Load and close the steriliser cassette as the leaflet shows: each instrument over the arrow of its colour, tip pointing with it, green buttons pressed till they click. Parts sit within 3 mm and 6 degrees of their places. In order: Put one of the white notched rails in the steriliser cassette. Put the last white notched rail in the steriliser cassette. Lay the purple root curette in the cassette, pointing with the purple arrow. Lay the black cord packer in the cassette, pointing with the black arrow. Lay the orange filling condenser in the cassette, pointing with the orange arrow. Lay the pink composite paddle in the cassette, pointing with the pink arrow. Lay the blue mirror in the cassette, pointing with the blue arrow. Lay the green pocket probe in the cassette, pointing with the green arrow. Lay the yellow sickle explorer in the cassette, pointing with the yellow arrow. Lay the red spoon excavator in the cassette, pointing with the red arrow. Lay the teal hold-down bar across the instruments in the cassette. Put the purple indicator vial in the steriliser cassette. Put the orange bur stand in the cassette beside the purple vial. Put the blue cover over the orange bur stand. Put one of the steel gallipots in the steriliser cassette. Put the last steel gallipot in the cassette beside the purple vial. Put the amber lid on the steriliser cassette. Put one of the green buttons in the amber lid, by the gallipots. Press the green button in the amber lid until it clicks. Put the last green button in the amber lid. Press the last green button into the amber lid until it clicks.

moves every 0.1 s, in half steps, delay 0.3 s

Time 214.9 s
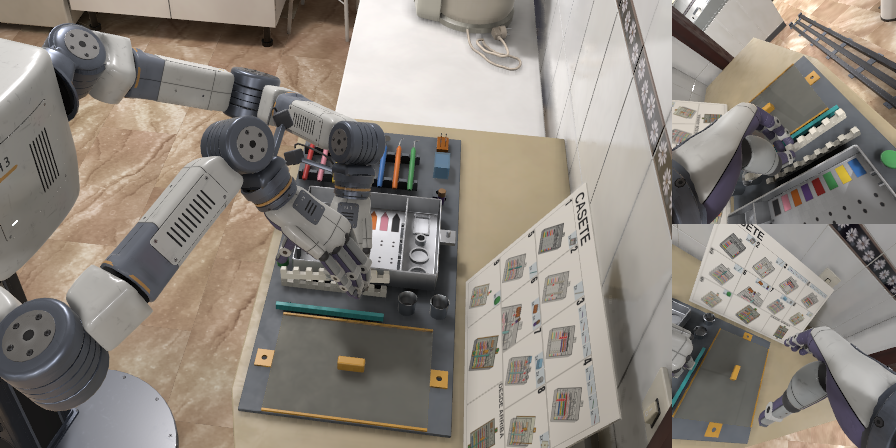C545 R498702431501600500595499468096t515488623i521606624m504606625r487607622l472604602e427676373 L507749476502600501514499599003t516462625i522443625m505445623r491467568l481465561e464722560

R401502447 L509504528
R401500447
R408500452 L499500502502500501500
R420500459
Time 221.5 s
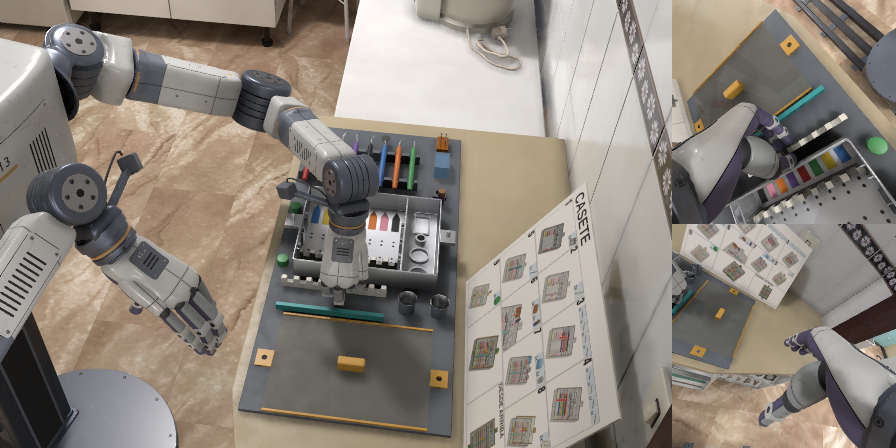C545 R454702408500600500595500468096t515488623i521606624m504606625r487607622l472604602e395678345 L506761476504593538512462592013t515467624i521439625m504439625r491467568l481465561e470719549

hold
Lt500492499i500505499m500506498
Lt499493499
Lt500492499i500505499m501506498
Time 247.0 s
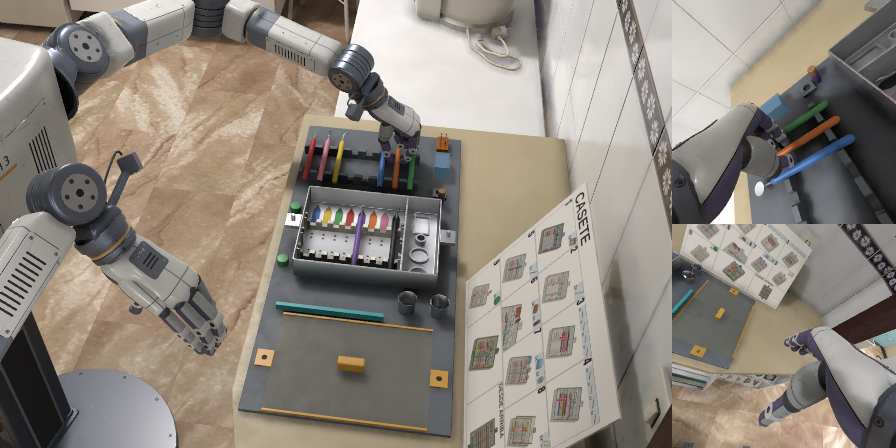C545 R454702408500600500595500468096t515488623i521606624m504606625r487607622l472604602e394678345 L537761562500600500401500513001t515465624i516441625m506457574r490460566l479461560e438699599

Lt501489496i502511496l501500497
Lm500500497r500500497
L499484497m500500497r500500497l501499497
L499460493m500500497r500500497
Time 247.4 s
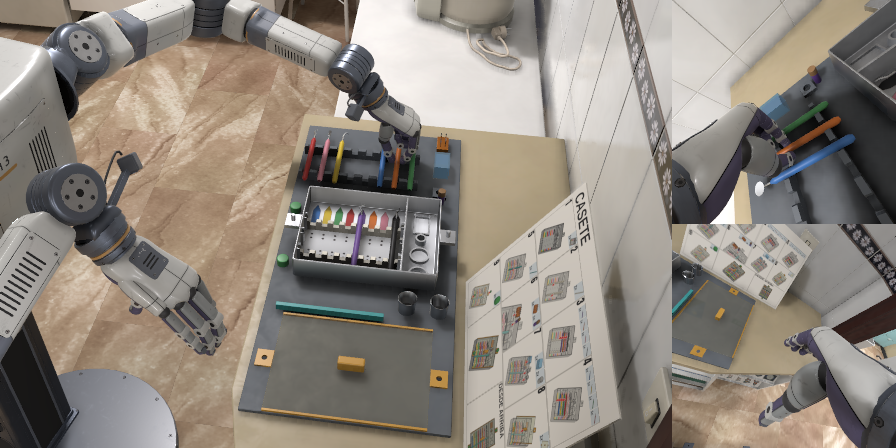C545 R454702408500600500595500468096t515488623i521606624m504606625r487607622l472604602e394678345 L537761562500600500401500513000t515463624i516443625m506456572r490460564l479461558e438699599

L494442475503498499500m500500497r500500497l500500498
L483444444504498500500m500500497r500500497l500500498
L476458412507498499500
L474478398507498499500m500500497r499499498l500499498
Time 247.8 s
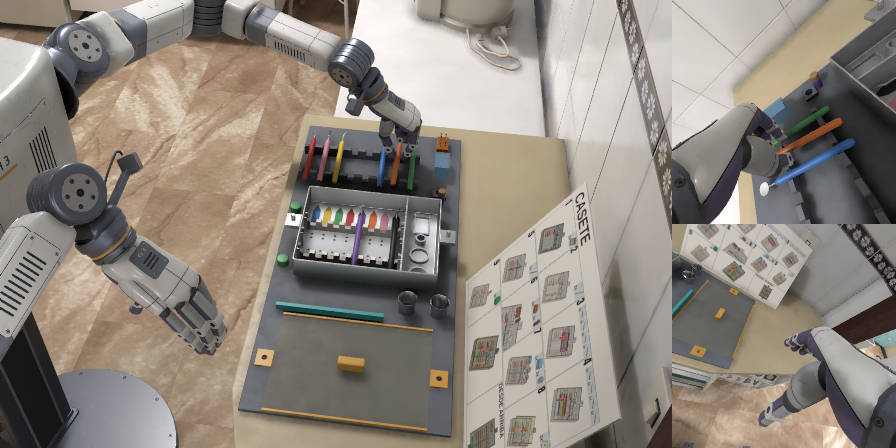C545 R454702408500600500595500468096t515488623i521606624m504606625r487607622l472604602e394678345 L536757561500600500401500512000t515463624i517443625m507456569r491460561l479460555e438698600

L472492393509496500500e537520471
L469496394509496500500
L470496392509498500500m500499498r500499499l500499499
L471498395507498499500
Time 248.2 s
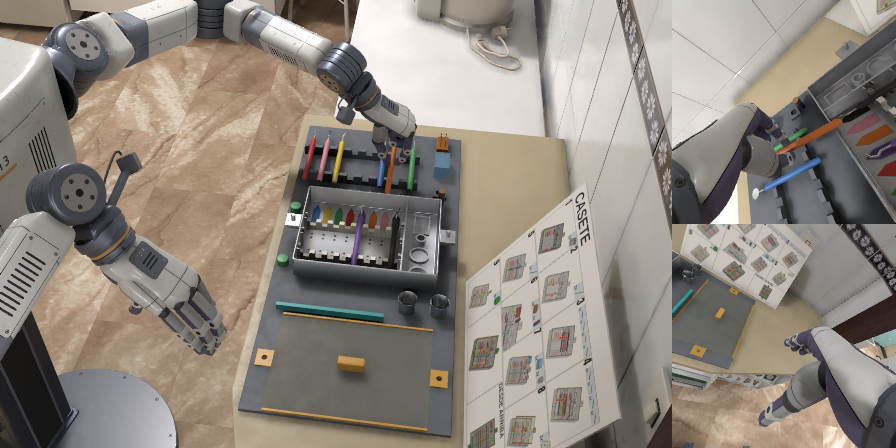C545 R454702408500600500595500468096t515488623i521606624m504606625r487607622l472604602e394678345 L532749544501600505401501511000t515463624i517443625m507456565r490460558l479460552e441699597

L473502395507498499500
L474504403507498499500r500498499
L477508419506498501500
L481512439504498500500
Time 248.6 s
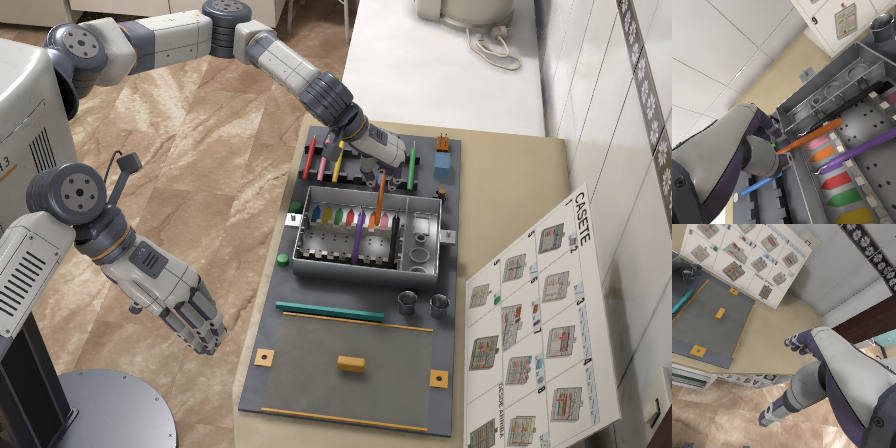C545 R454702408500600500595500468096t515488623i521606624m504606625r487607622l472604602e395678345 L526749523502599511400501508000t515463624i517443625m507455563r490459557l478459551e450705589

L489510462
L495506482502500501500
hold
hold
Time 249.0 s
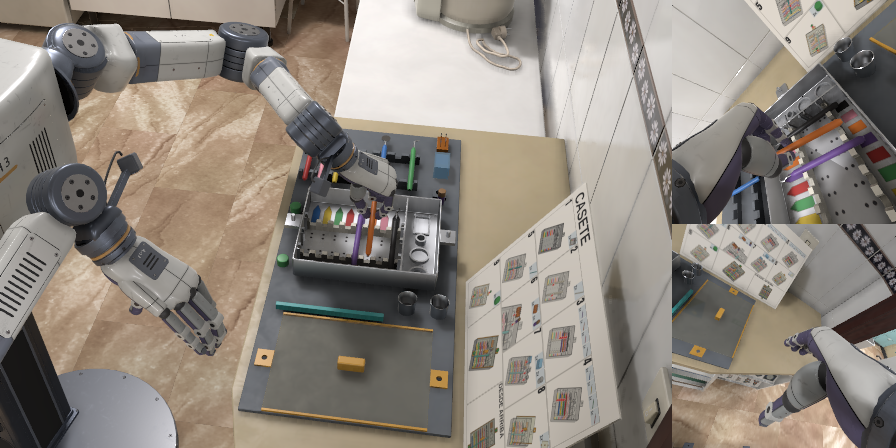C545 R454702408500600500595500468096t515488623i521606624m504606625r487607622l472604602e395678345 L522750508502599514400501507000t515463624i517443625m507455563r490457556l478459551e458711578

hold
L500518500
L500534500498502499500
L499538502t502490497
L501528503
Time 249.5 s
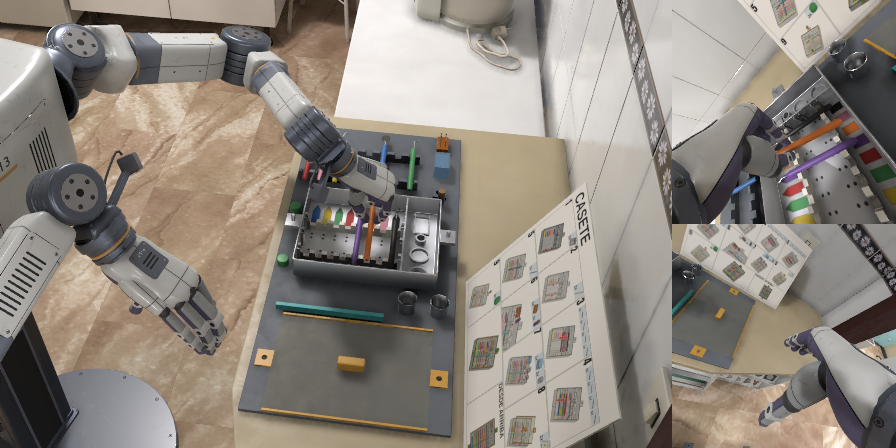C545 R454702408500600500595500468096t515488623i521606624m504606625r487607622l472604602e395678345 L521751507502599515400501507000t515463624i517443625m507455563r490457556l478459551e459712576

hold
hold
L500500500
hold
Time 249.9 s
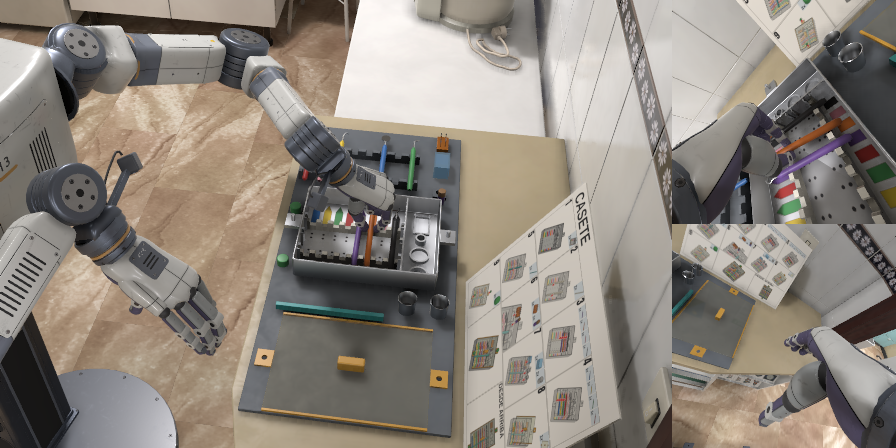C545 R454702408500600500595500468096t515488623i521606624m504606625r487607622l472604602e395678345 L521757507502599514400501508000t516463624i517443625m507455563r490457556l478459551e458714577

L500500500
Lt501495498i500505498
Lt499500500i500501500
Lt500502500i500498500
Lt500502500i500497500
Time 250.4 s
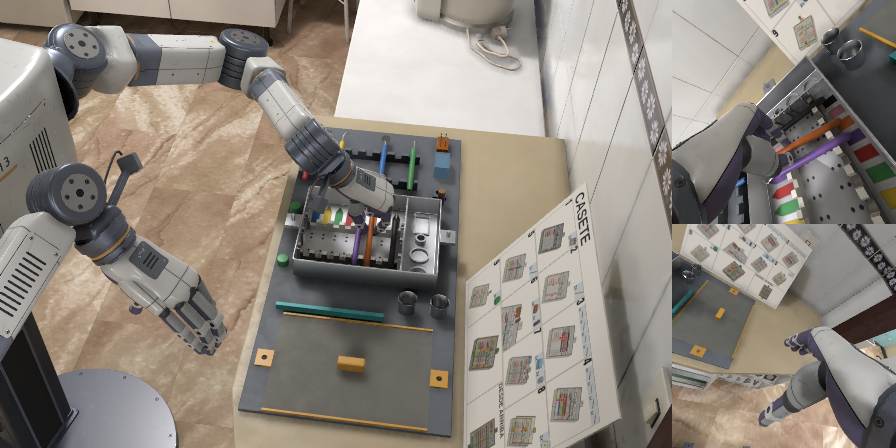C545 R454702408500600500595500468096t515488623i521606624m504606625r487607622l472604602e394678345 L521758507502599514400501508000t516463624i517443625m507455563r490457556l478459551e458714577

hold
Li500499500
Lt500501500m500499503r500502503l500501503
Lt500502500i499499500m500500505r500502506
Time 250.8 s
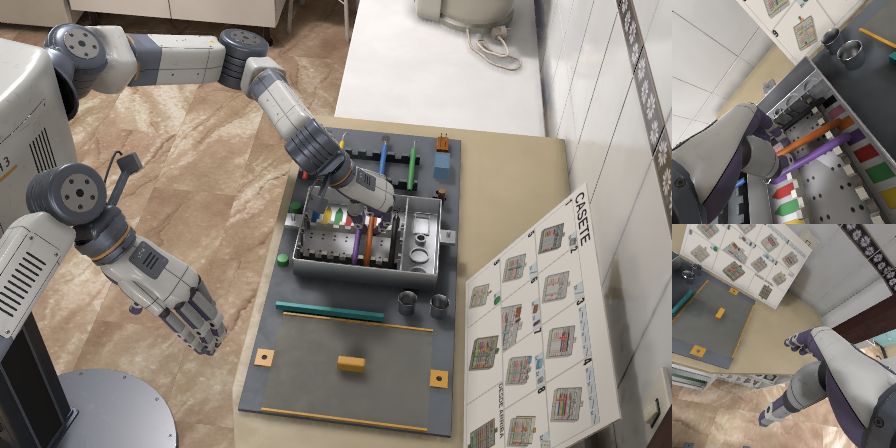C545 R454702408500600500595500468096t515488623i521606624m504606625r487607622l472604602e395678345 L521758507502599514400501508003t515465624i516440625m507455563r490457556l478459551e458714577

Lm500503506r500500505l501503504
Lm500501506r500500503l501501505
Lm500500505r500500502
L499496502r500500502
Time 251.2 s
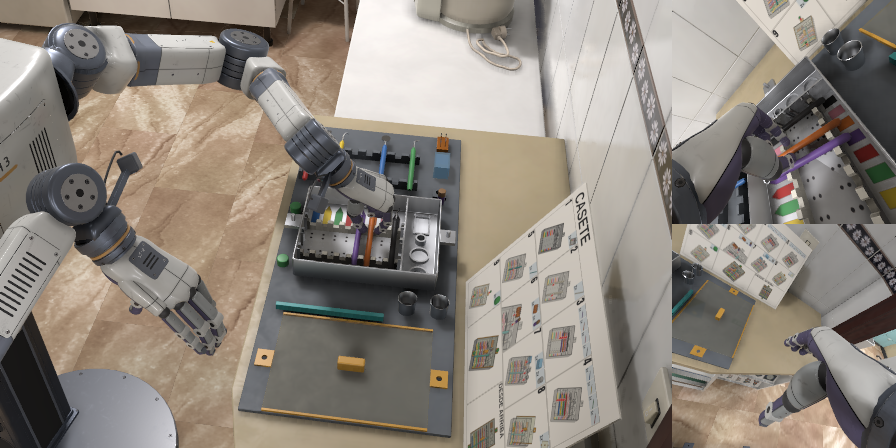C545 R454702408500600500595500468096t515488623i521606624m504606625r487607622l472604602e395678345 L521758507502599514400501508005t515467624i516439625m507455567r490459560l478460554e458714577

L495478511r500500502l500500501e496484514
L488460527m499500501e489470528
L477462560497500501500m499500501r500501501l500500501
L467478588493502501500m500500501r500501501
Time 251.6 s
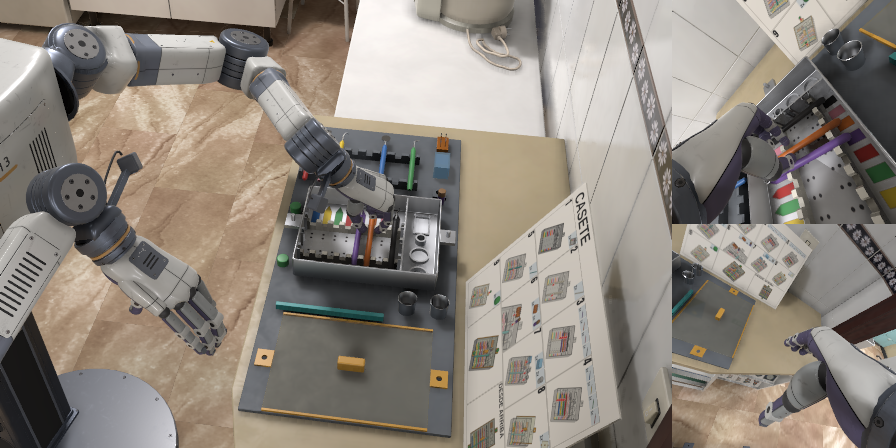C545 R454702408500600500595500468096t515488623i521606624m504606625r487607622l472604602e395678345 L521757507502599514400501508005t515467624i515439625m507456572r490459563l479461558e458714577

L463492606492502503500m500500501r500501501
L461498610492502503500r500500501
L462500608493504501500
L462498608491504500500
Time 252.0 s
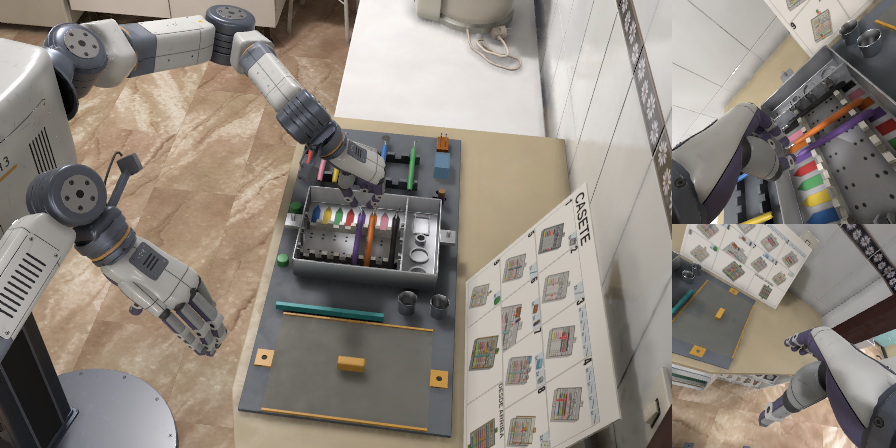C545 R454702408500600500595500468096t515488623i521606624m504606625r487607622l472604602e394678345 L516751520502599512400501509005t515467624i515439625m506456573r490460565l479461559e451707587

L460498607490502502500
L460500607492502503500
L465506603493502501500
L469508593493502501500
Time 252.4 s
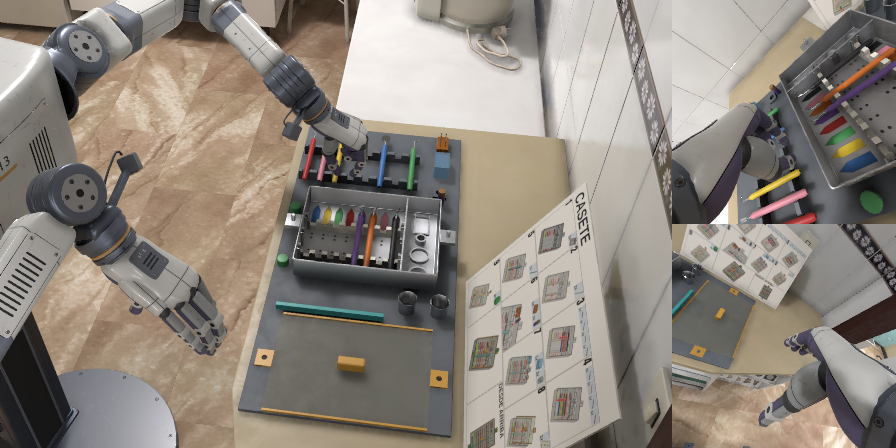C545 R454702408500600500595500468096t515488623i521606624m504606625r487607622l472604602e394678345 L509751541501600506401501511005t515468624i515439625m506456574r490460566l479461559e433693603

L475512574e451450506
L482512554497500501500e468470503
L489510528497500501500e484488502
L497504512
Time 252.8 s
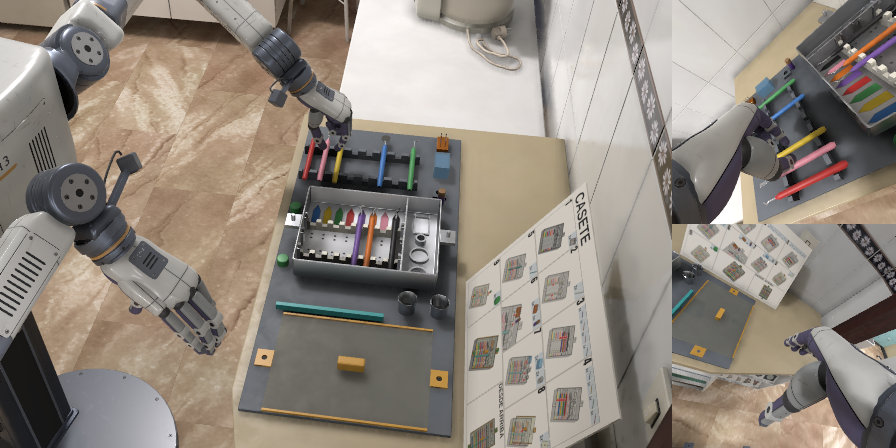C545 R454702408500600500595500468096t515488623i521606624m504606625r487607622l472604602e394678345 L501752561500600501401500512005t515468624i515439625m506456574r490460566l479461559e416674609

hold
hold
hold
hold
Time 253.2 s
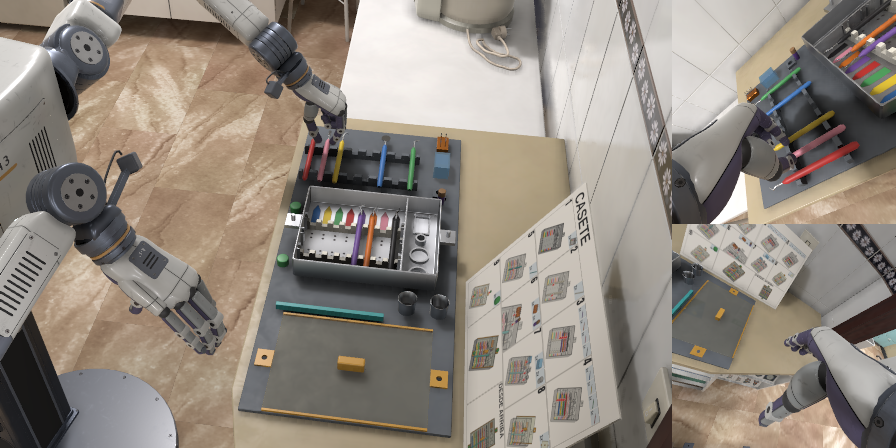C545 R454702408500600500595500468096t515488623i521606624m504606625r487607622l472604602e394678345 L500753566500600500401500512005t515468624i515439625m506456574r490460566l479461559e412670610

L499522497
L499540497
L501544498
L502532501
L500518500
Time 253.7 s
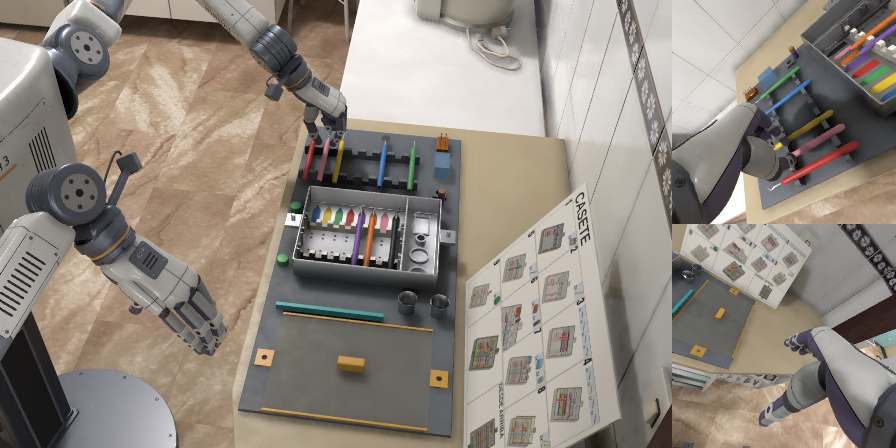C545 R454702408500600500595500468096t515488623i521606624m504606625r487607622l472604602e394678345 L500756566500600500401500512005t515468624i515439625m506456574r490460566l479461559e412671610

hold
hold
hold
Lt500496500i501504500
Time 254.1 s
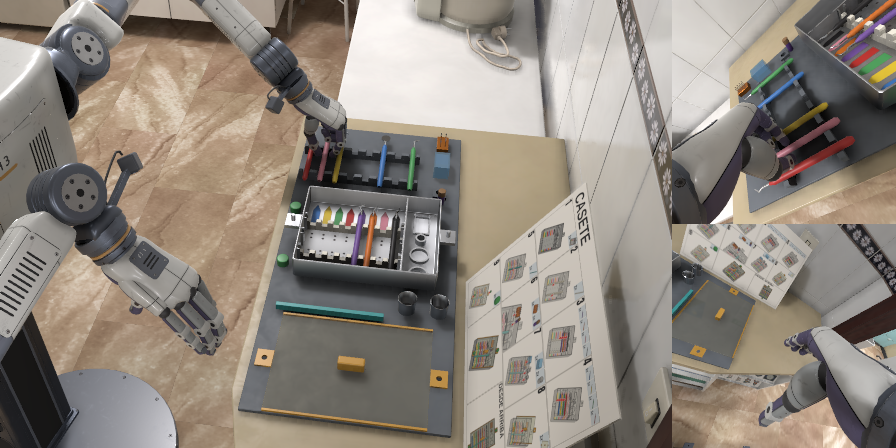C545 R454702408500600500595500468096t515488623i521606624m504606625r487607622l472604602e394678345 L500762566500600500401500512005t515468624i515439625m506456574r490460566l479461559e415674610

hold
Li500504500
hold
Lt500497499i500504499
Lt500493498i501507497m500500498r500500498l500500498
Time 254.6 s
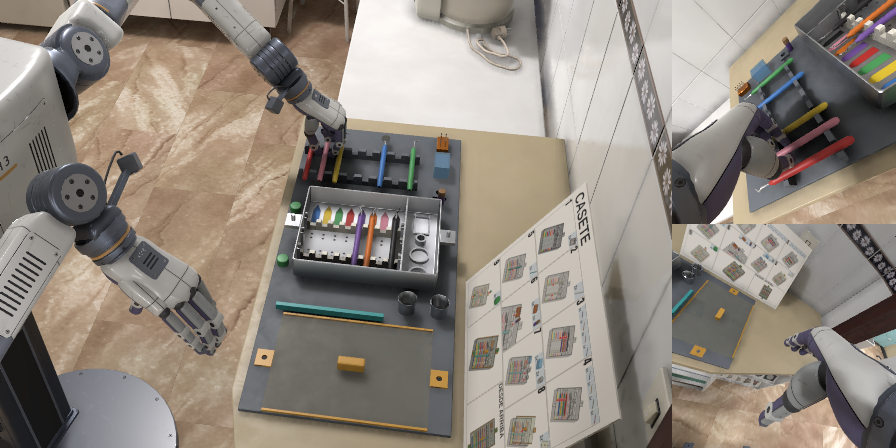C545 R454702408500600500595500468096t515488623i521606624m504606625r487607622l472604602e394678345 L500762566500600500401500512001t515465624i516441625m506456574r490460566l479461559e415674610

L500496500t501490497i502510496m500500497r500500497l501500497
L502474496m500500497
L505450489t501489497m500500497r500500497l501499497
L516442464503500499500i501509497m500500497r500500497
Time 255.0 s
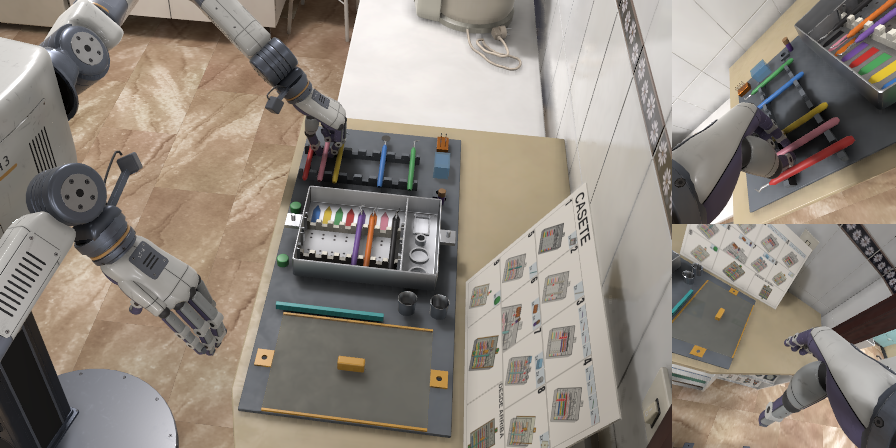C545 R454702408500600500595500468096t515488623i521606624m504606625r487607622l472604602e394678345 L500761566500600500401500512000t515464624i516442625m506456574r490459565l479461559e415674610

L528450434505498498500m500500497l500500498
L540470411507498499500m500500497r500500497l500500498
L545486404507498499500
L545496400506498501500t501491497m500500497r500499497l500499498
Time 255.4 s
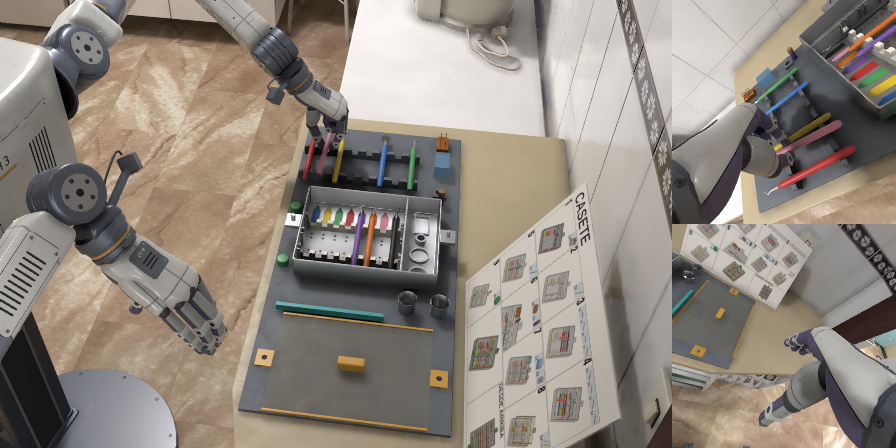C545 R454702408500600500595500468096t515488623i521606624m504606625r487607622l472604602e394678345 L501754563500600501401500512000t515463624i516443625m506456569r490460561l479460555e414673610

L543498401506496501500
L543496399507496499500m500500497r499499498l500499498
L544498402507498499500
L544498402507498499500
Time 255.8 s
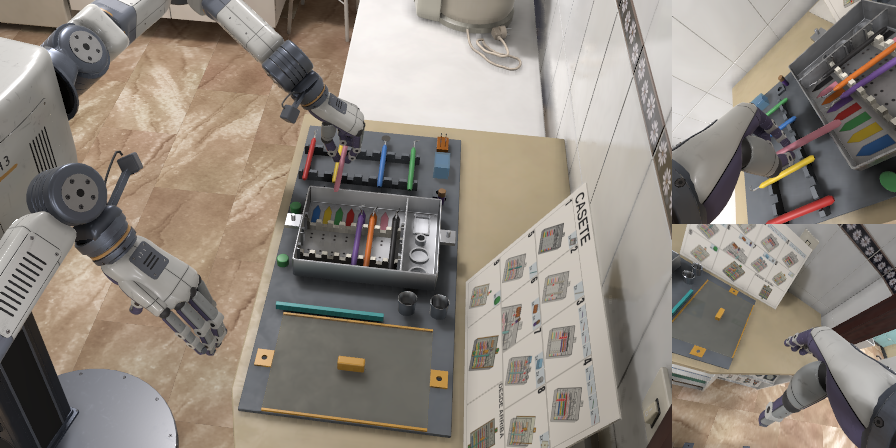C545 R454702408500600500595500468096t515488623i521606624m504606625r487607622l472604602e395678345 L509750545501600505401500511000t515463624i516443625m506456566r491459558l479460553e428688606

L543500401507498499500m500499499r500498499e582554414
L539502408507498499500e573540417
L535506417505498498500
L529510436503498497500
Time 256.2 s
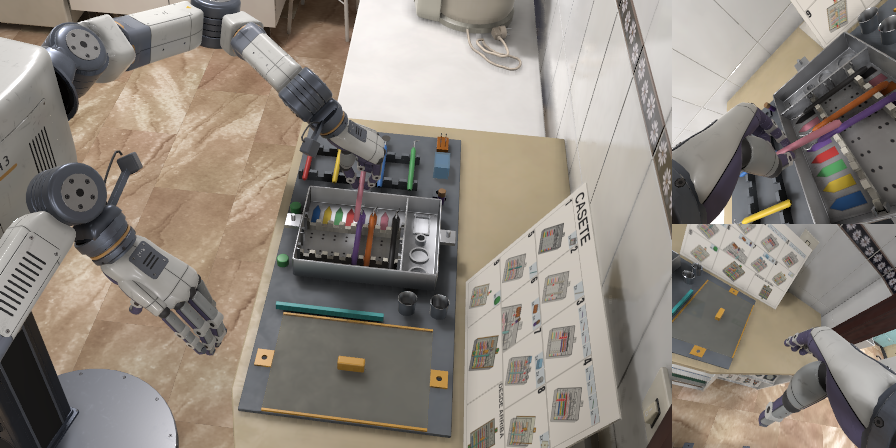C545 R454702408500600500595500468096t515488623i521606624m504606625r487607622l472604602e395678345 L518749525501600510400500508000t515463624i516443625m506456564r490459556l478459551e446704592

L521512453503498497500
L511508476
hold
L500500500
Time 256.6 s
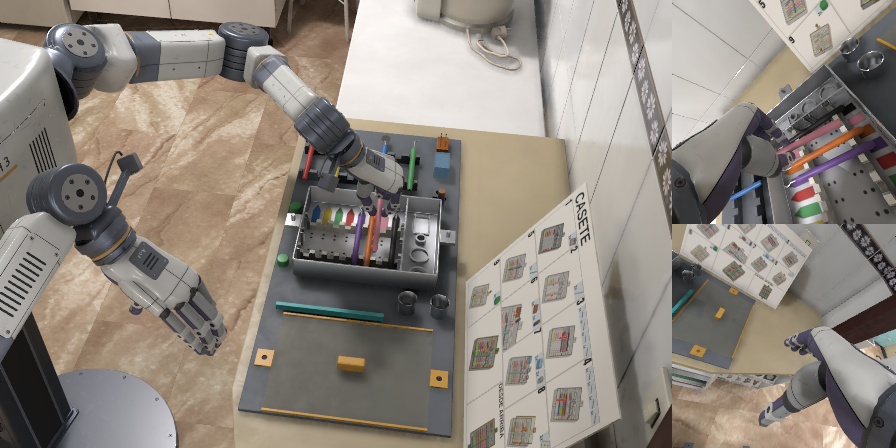C545 R454702408500600500595500468096t515488623i521606624m504606625r487607622l472604602e395678345 L525750509501599513400500507000t515463624i516443625m506455563r490457556l478459551e459711577

hold
hold
L498518499
L498534499500502500500
L498538499
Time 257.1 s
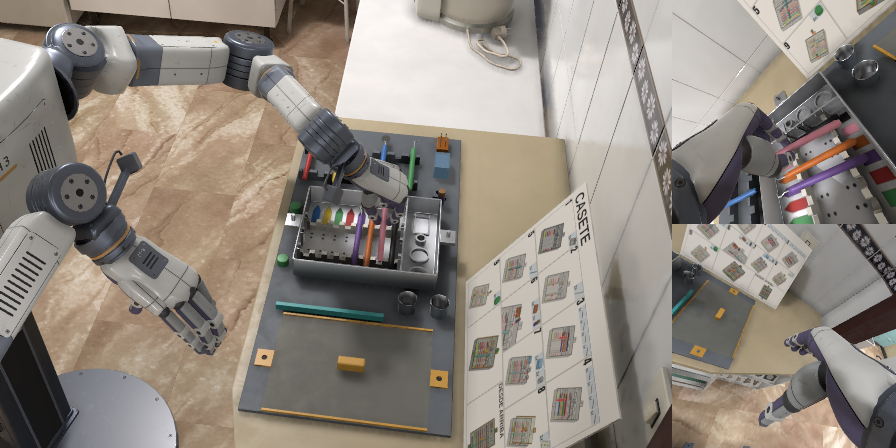C545 R454702408500600500595500468096t515488623i521606624m504606625r487607622l472604602e395678345 L527751506502599514400501506000t515463624i516443625m506455563r490457556l478459551e461713573

L500526500
L500514500
hold
L500500500
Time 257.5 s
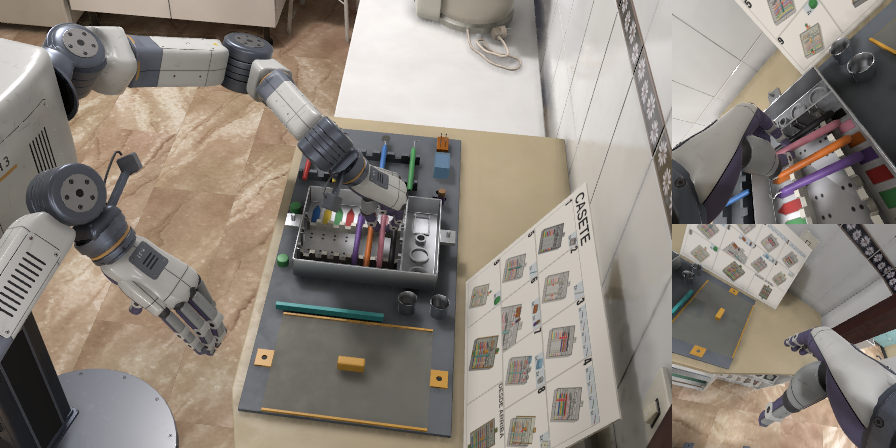C545 R454702408500600500595500468096t515488623i521606624m504606625r487607622l472604602e394678345 L527756506502599515400501507000t515463624i516443625m506455563r490457556l478459551e460715573

hold
hold
Lt501495498i501505498
Lt501500500i500501500
Lt500502500i500498500
Lt500502500i500497500
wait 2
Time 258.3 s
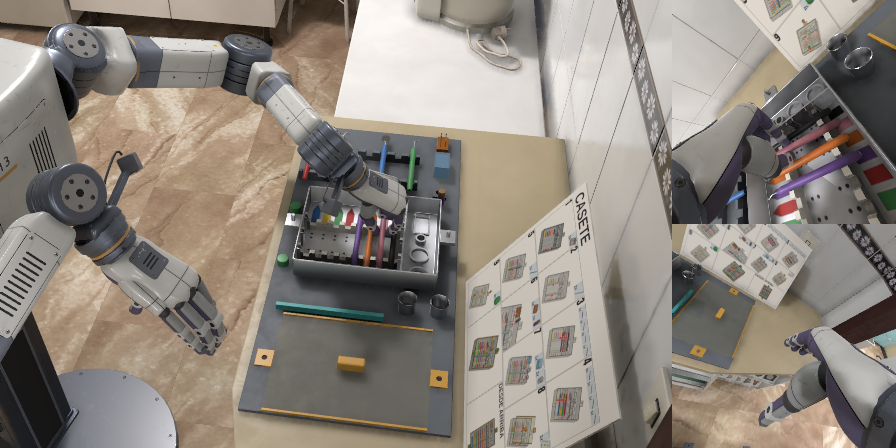C545 R454702408500600500595500468096t515488623i521606624m504606625r487607622l472604602e394678345 L527758506502599514400501507000t515464624i516443625m506455563r490457556l478459551e460715573

Lt500501500m500500503r500501502l501502502
Lt500502500m500502507r500502506l500502505
Lm500501504r500502506
Lm500500502l500500503
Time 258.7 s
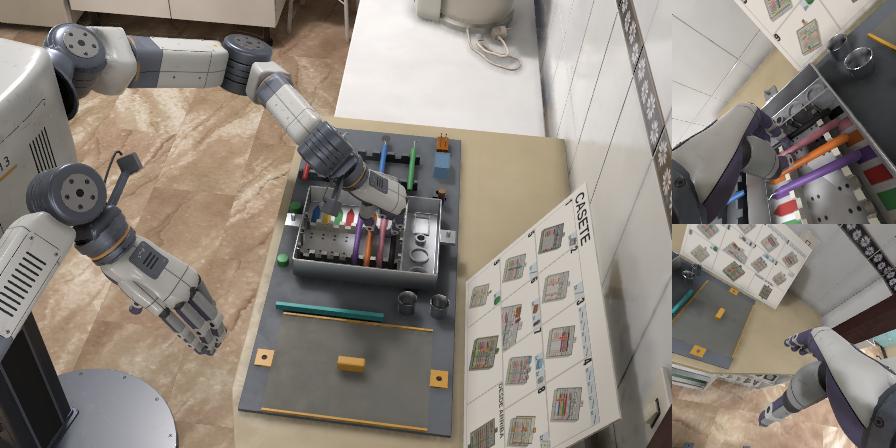C545 R454702408500600500595500468096t515488623i521606624m504606625r487607622l472604602e394678345 L527758506502599514400501507004t515466624i516440625m506455563r490457556l478459551e460715573

Lm500500502r500500502l501500502
L499496502t500501501m500501503r500500502
L501474512500500504500m500501503
L506454527500500509500
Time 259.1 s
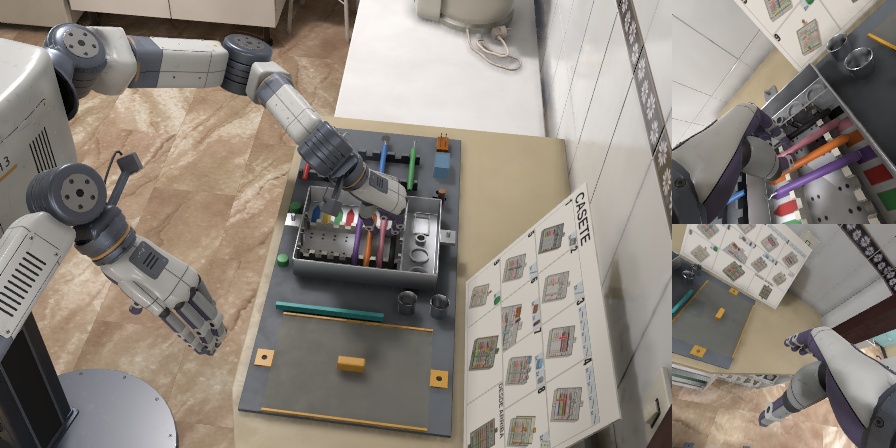C545 R454702408500600500595500468096t515488623i521606624m504606625r487607622l472604602e394678345 L527758506502599514400501507004t515467624i516439625m507456568r490459562l478461556e460715573

L514456561501500522500m500500502r500500501l500500501
L520474597500502535500m500500502r500500502l500500502
L525488619498502543500i499499500m500500502e490462531
L526496622500502544500e496468518
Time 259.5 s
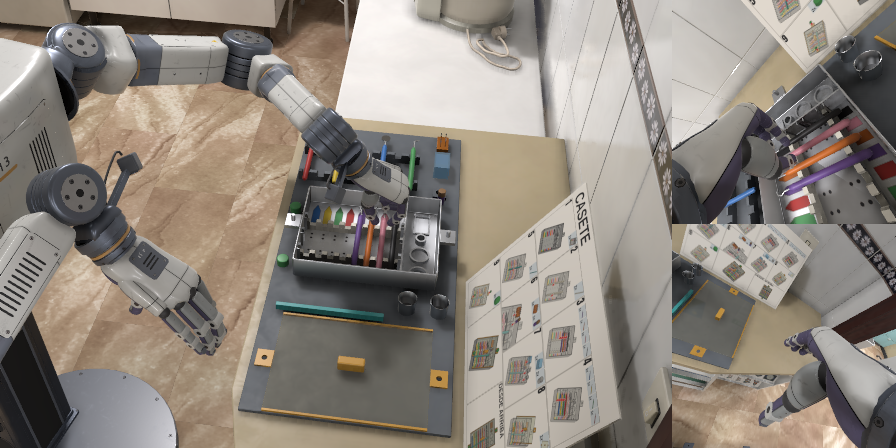C545 R454702408500600500595500468096t515488623i521606624m504606625r487607622l472604602e394678345 L527752509498599515400497507005t515468625i516439625m507457571r490459563l479461557e460713574

L525500619500502544500m500500501r500501501e505474504
L524504616500502544500
L523512609501502542500
L523522600500502539500
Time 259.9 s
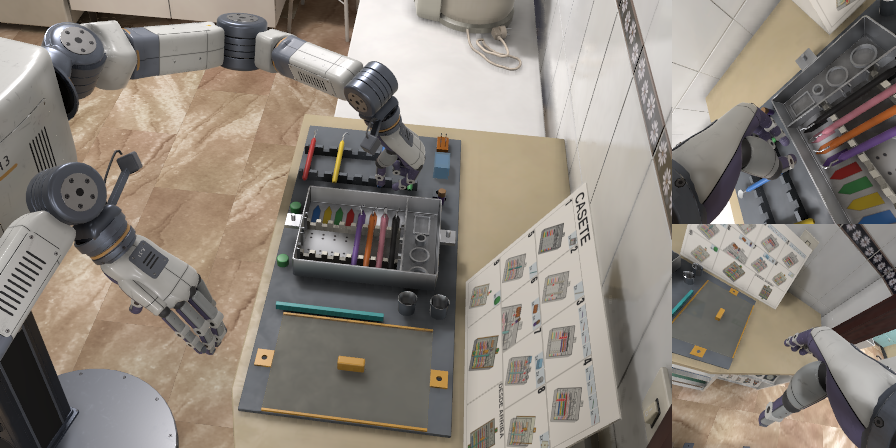C545 R454702409500600500595500468096t515488623i521606624m504606625r487607622l472604602e394678345 L531750532470594515406468508005t515468625i515439625m507457573r490459565l479461559e459706580

L517530580501500531500
L510530555501500522500
L505520528
hold
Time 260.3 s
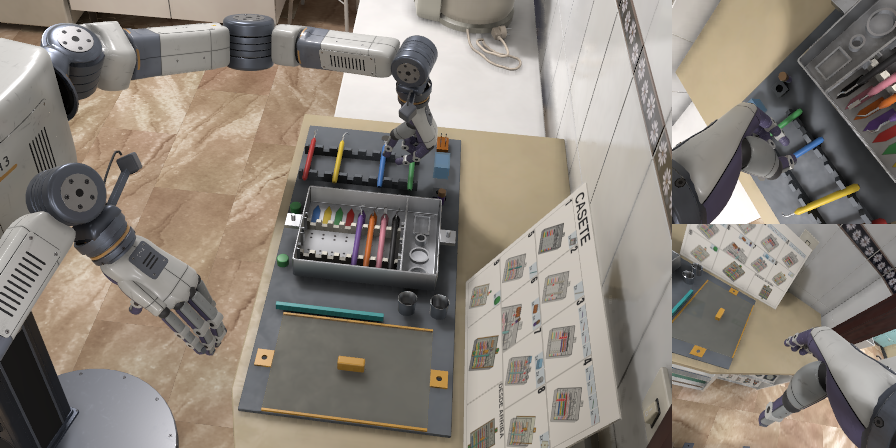C545 R454702408500600500595500468096t515488623i521606624m504606625r487607622l472604602e394678345 L534752553444582514418443510005t515468625i515438625m507457574r490460566l479461559e463703575

L501500503
L499500502502500501500
hold
hold
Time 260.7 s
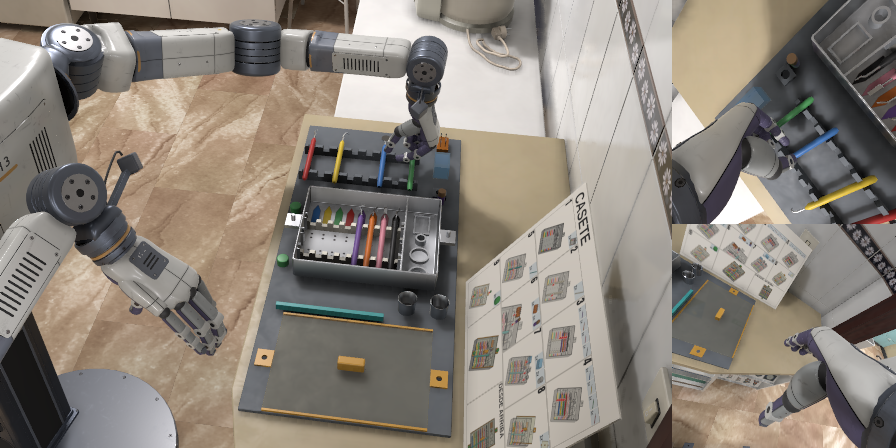C545 R454702408500600500595500468096t515488623i521606624m504606625r487607622l472604602e395678345 L535755558439578514423437510005t515468625i515438625m507457574r490460566l479461559e466703570

hold
L487516501
L474530504
L471534507
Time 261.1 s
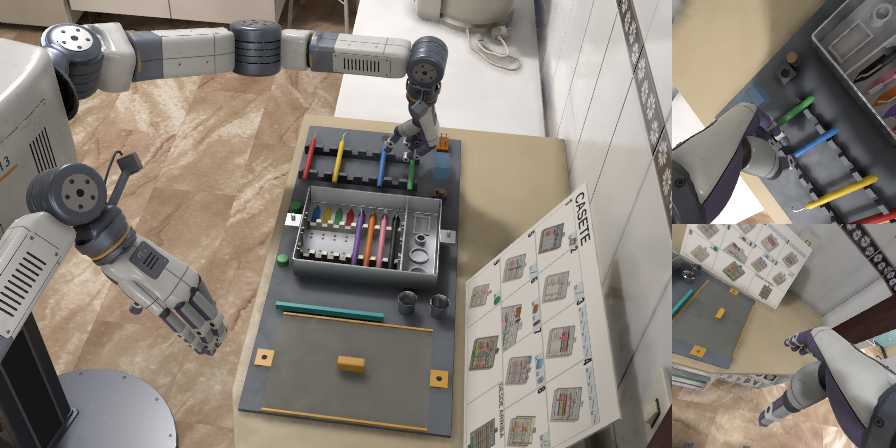C545 R454702408500600500595500468096t515488623i521606624m504606625r487607622l472604602e394678345 L535755559438577515423437509005t515468625i515438625m507457574r490460566l479461559e466703570

L480524506
L489514504
hold
hold
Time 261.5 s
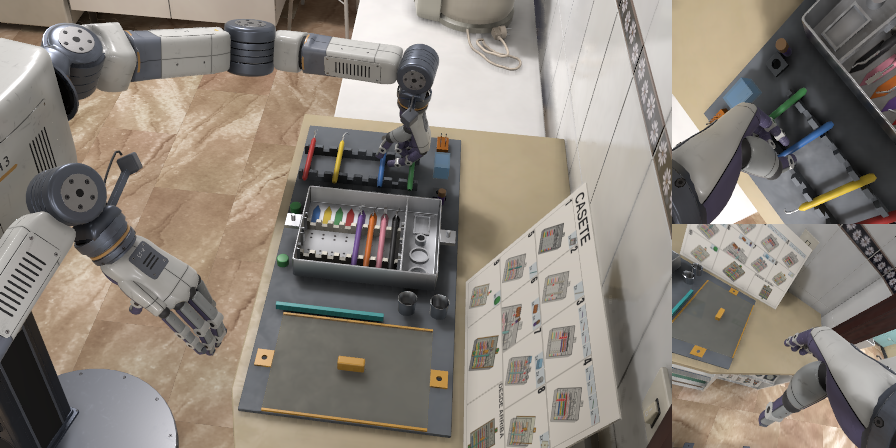C545 R454702408500600500595500468096t515488623i521606624m504606625r487607622l472604602e394678345 L531760559438577515423437509005t515468625i515438625m507457574r490460566l479461559e463706574

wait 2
Lt500494499i500504500
hold
Lt500494500i500504500
Lt501500500i500501500
